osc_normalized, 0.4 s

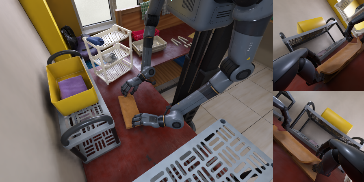R 385 -49 37, 57 19 -80, 78 20 60, 28, tips 17 24 123, 26 69 125, 6 69 124, -15 69 121. L 388 172 37, 52 -32 -80, -76 25 -60, 29, tips 17 -24 123, 26 -69 125, 6 -69 124, -15 -69 121. Base. Camera 500 534 743, -19 -63 -75, -94 33 -3

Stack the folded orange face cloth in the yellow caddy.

[-0.236, -0.046, 0.065, -0.010, 0.040, 0.018, 0.40, 0.000, 0.000, 0.000, 0.000, 0.000, 0.000, 0.000, 0.000, 0.000, 0.000, 0.000, 0.000, -0.237, 0.060, 0.066, 0.039, 0.050, 0.022, 0.39, 0.000, 0.000, 0.000, 0.000, 0.000, 0.000, 0.000, 0.000, 0.000, 0.000, 0.000, 0.000, 0.000, 0.000, 0.000]
